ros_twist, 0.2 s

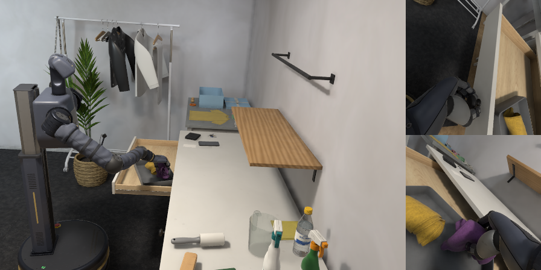R 612 36 72, 27 12 -96, 87 39 29, 17, tips 15 30 125, 21 62 126, 4 61 125, -12 56 122, -28 58 109. L 358 271 30, 89 -36 -29, -7 -72 69, 17, tips 15 -32 123, 21 -62 124, 4 -64 124, -13 -62 122, -27 -63 110. Base. Camera 442 -1902 1042, 19 92 -35, 98 -18 6

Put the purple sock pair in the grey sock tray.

right_twist: {linear: {x: -0.021, y: -0.012, z: -0.015}, angular: {x: -0.04, y: 0.05, z: 0.00}}
right_gripper: {position: 0.014}
right_thumb: {thumb_x: 0.000, thumb_y: 0.000, thumb_z: 0.000}
right_index: {index_x: 0.000, index_y: 0.000, index_z: 0.000}
right_middle: {middle_x: 0.000, middle_y: 0.000, middle_z: 0.000}
right_ring: {ring_x: 0.000, ring_y: 0.000, ring_z: 0.000}
right_little: {little_x: 0.000, little_y: 0.000, little_z: 0.000}
left_twist: {linear: {x: 0.000, y: 0.000, z: 0.000}, angular: {x: 0.00, y: 0.00, z: 0.00}}
left_gripper: {position: 0.001}
left_thumb: {thumb_x: 0.000, thumb_y: 0.000, thumb_z: 0.000}
left_index: {index_x: 0.000, index_y: 0.000, index_z: 0.000}
left_middle: {middle_x: 0.000, middle_y: 0.000, middle_z: 0.000}
left_ring: {ring_x: 0.000, ring_y: 0.000, ring_z: 0.000}
left_little: {little_x: 0.000, little_y: 0.000, little_z: 0.000}
cmd_vel: {linear: {x: 0.000, y: 0.000}, angular: {z: 0.00}}
